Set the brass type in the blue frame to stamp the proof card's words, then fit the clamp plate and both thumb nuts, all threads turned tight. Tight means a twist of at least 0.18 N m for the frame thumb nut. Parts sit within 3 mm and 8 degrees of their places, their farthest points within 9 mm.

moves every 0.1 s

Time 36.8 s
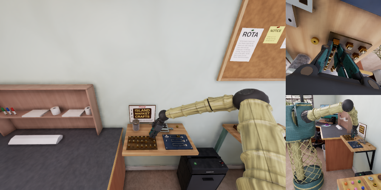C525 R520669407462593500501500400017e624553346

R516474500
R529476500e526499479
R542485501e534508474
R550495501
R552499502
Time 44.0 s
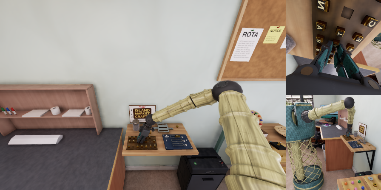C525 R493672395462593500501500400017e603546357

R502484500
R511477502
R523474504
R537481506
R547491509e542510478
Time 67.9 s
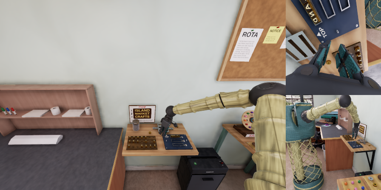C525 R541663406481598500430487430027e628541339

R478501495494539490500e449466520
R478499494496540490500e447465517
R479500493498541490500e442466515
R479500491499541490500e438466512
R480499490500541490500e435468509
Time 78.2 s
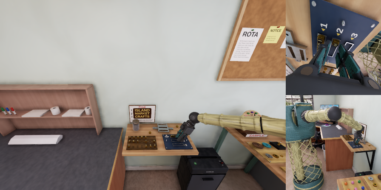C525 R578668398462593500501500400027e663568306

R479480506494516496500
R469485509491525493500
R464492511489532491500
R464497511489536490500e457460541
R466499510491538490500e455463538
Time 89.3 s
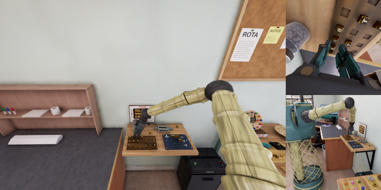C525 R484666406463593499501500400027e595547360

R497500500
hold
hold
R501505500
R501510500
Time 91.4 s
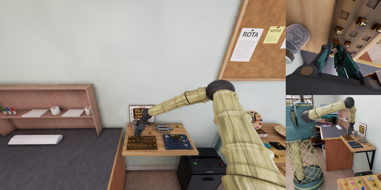C525 R487665406462593500501500400017e598546359

R545486494e543498479
R551495494e546503477
R551499494e545508477
R552500494e544508475
R554500494e544508472
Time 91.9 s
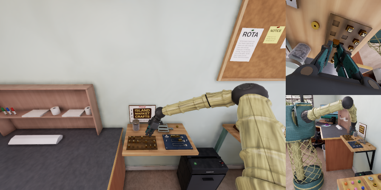C525 R514661403462593500501500400017e623547345

R553499494e542510471
R553500494e541512469
R552500494e539513468
R552501494e538514466
R552500494e535516466
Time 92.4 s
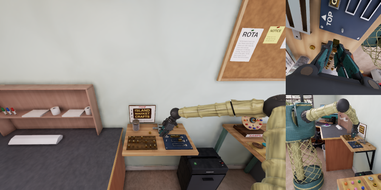C525 R543661400462592500501500400017e645554328

R553502494e534520465
R548505495e529519468
R541511497e521519476
R530513499
R519512500
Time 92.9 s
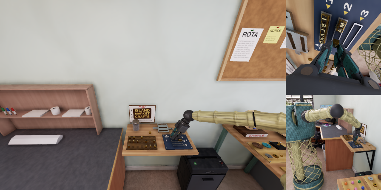C525 R567665398462592500501500400017e659564312

R509508499
R503503499
R500500500
hold
hold
hold
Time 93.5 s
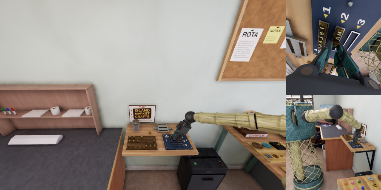C525 R570668398462593500501500400017e660566311

hold
hold
R498499500
hold
R499499499
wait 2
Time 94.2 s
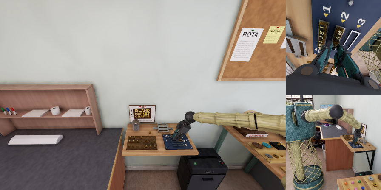C525 R569668398462593500501500400017e660565311

R501501500
R502502500
R502503499
R501503499
hold
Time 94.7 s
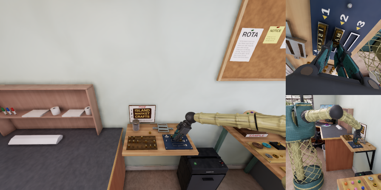C525 R570669397462593500501500400017e660566311

R499500501
R499500500
R500501498
R500503498
R500505499
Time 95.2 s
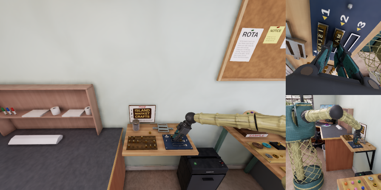C525 R570670398462593500501501400017e660566311

hold
hold
R499500499500500500510
hold
hold
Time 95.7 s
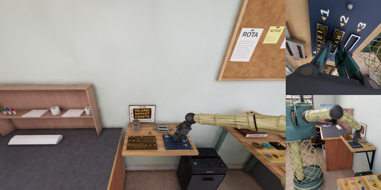C525 R571671397463593500501501400027e660566312

R499500500
R499498500
R499491500
R497484500499502499500
R489482499496510497500
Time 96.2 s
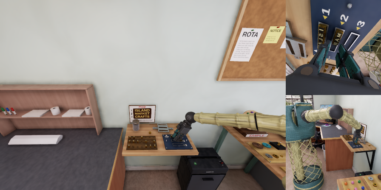C525 R570668398463593500500500400027e660565311

R481482500493520495500e488480512
R477488501490528492500e480474521
R477494501489534491500
R478498501490537490500
R480500501491538490500
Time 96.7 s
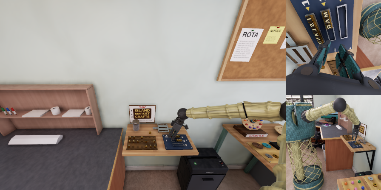C525 R560663398476597500447487416027e648550322

R482501501492539490500e462465526
R484501500494539490500e461468524
R485500498496539490500e458467522
R485499497497540490500e454466521
R486500496498542490500e451467520
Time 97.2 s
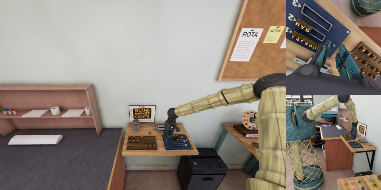C525 R551663398494600501403495476027e625531336

R486500495500542490500e449467517
R486499494501542490500e445468515
R486498492503541490500e442470513
R484497491505541490500e438471511
R483498490506541490500e435473509
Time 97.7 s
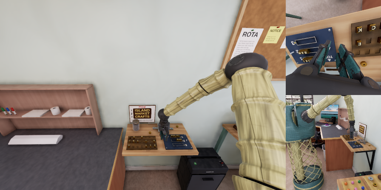C525 R543663394514599501415511552027e595514344

R482499489507541490500e431476507
R480500488509541490500e425479504
R478501486511541490500e421483501
R478503486512537491500e425489499
R479506488511532492500e432495499
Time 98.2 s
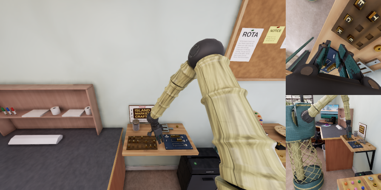C525 R533664388532595501477507597027e554504346

R483507491507521495500e452501499
R488507494504512497500e470503500
R494503497502505499500
hold
hold
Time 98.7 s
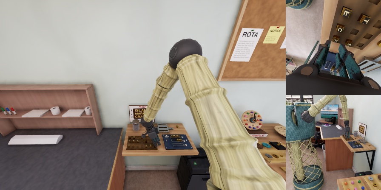C525 R527667385538593501499500600027e539504346

R499500500
R500500500500500500500
hold
R501500500
R502500500
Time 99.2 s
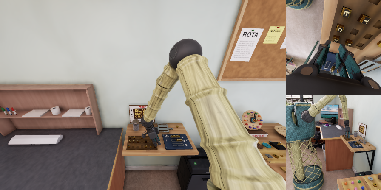C525 R527667385537593501499500600027e539504346

hold
hold
hold
R499504499
R499510499
R499512499
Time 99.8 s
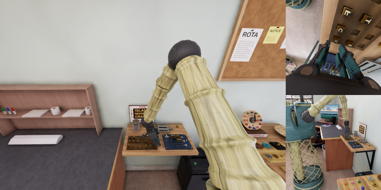C525 R528669385537593501499500600027e537506347

R499511499e487507503
R500508500e484504500
R500505500e486502499
Re492501499
hold
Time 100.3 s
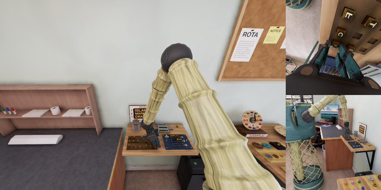C525 R528673384537593501499500600027e531508348

hold
R500500500500500500482
hold
hold
hold
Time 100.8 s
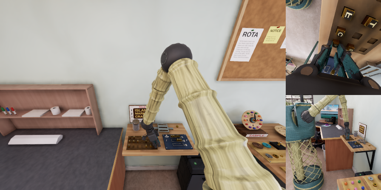C525 R528673385537593501499500600017e531508348

R500495499
R500488499
R502481501499496501500
R506477504495489503500e536486495
R512479507492479505500e558490498
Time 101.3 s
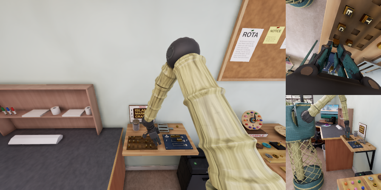C525 R529665385536593501491503600017e539503345

R517486510489469508500e573499501
R517493511488463510500e579507502
R516496512489460510500e580514501
R515499511491459510500e576521500
R514500510492458510500e572524497
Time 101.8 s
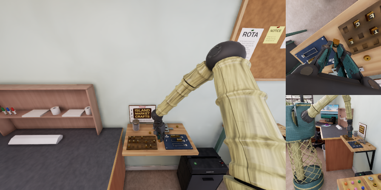C525 R537661391519598500429513569017e580507345

R512501509494458510500e568527495
R511501508496458510500e564530492
R511501507497457510500e559531490
R511500505499457511500e558533487
R510500504500458511500e554533485
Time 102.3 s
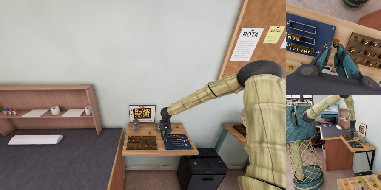C525 R544661395499600500400499495017e614524339

R510500503502458510500e550534484
R511499502504459510500e546534482
R511498502505460510500e543534480
R512498501507460510500e541536478
R514498500509461510500e539535476
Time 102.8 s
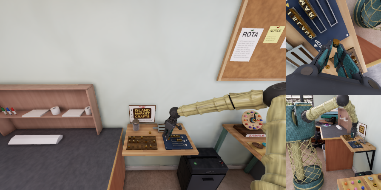C525 R550660397480598500434487426017e639542329

R516499499510461510500e537536475
R517501499510462510500e533535475
R518504499511464509500e529535476
R521508501509474507500e523529479
R524513502506485504500
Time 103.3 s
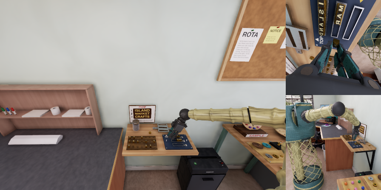C525 R560662397464593500495498400017e656561316

R519514501503493502500
R511512500
R505506500
R501501500
hold
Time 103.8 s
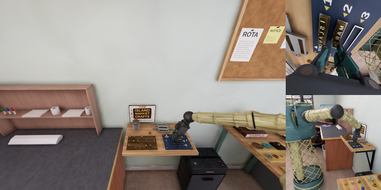C525 R566667398462593500501500400017e659565313

hold
hold
hold
R498499499
R497499499
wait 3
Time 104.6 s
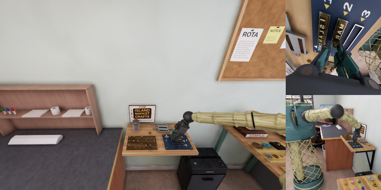C525 R566667397462593500501500400017e658565313

R501501500
R503503500
R502504500
R501503500
hold
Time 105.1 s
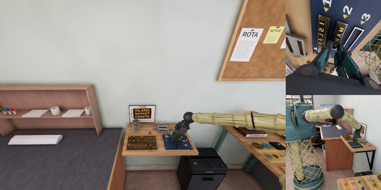C525 R567669398462593500501500400017e658565313

R499500500
R499500499
R499501498
R500503499
R500506499
hold
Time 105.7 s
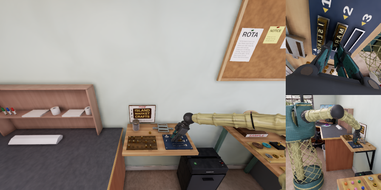C525 R567671398462593500501501400017e658565314

R499501499
hold
hold
R499501499499500500510
hold
hold
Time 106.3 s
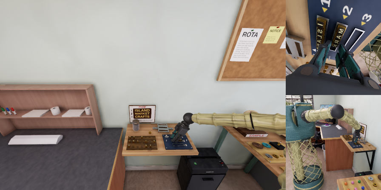C525 R567671397462593499501500400026e658565314

hold
R499496500
R499488500
R494482501498505498500
R486481503495515496500
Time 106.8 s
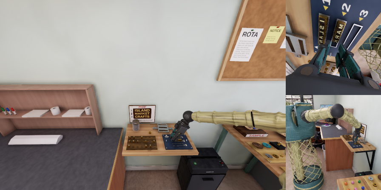C525 R565666398464593500495498400027e657564314

R479485505492525493500e481475519
R477491506489533491500e472468526
R478495506489537490500e465465530
R480499506490539489500e462466530
R482500506492541489500
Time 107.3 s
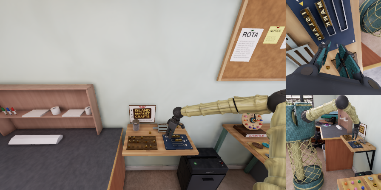C525 R554663401481598500433487427027e642547328

R485502505493541490500
R485501504495541490500e456467523
R486500502497541490500e453468521
R487499500498542490500e449467519
R487499499499543489500e446468517
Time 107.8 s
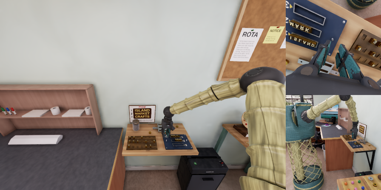C525 R547663403499600500400499497027e617528341

R487499499501543489500e443470516
R486498497503543489500e439470513
R485498495505544489500e435471510
R484498494507543490500
R483498493508543490500
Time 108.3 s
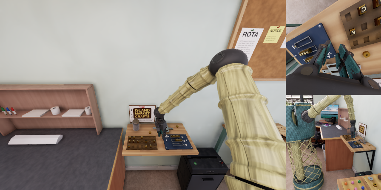C525 R539663400519598501431513571027e583512347

R481500491510543489500e423481504
R479503491511541489500
R480505491511536491500
R481505493510530493500
R485505495508521495500e457502498
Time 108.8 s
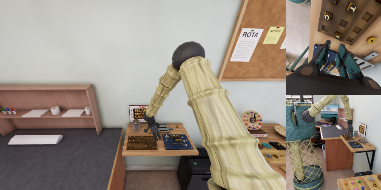C525 R529665396536593500492502600027e543506348

R489506497504511497500
R495504498502505499500
R498501500
hold
R500499499
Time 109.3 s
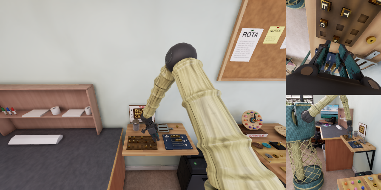C525 R527667396538593501500499600027e536507348

hold
R501505500
R500509500
R499511500
R499511500
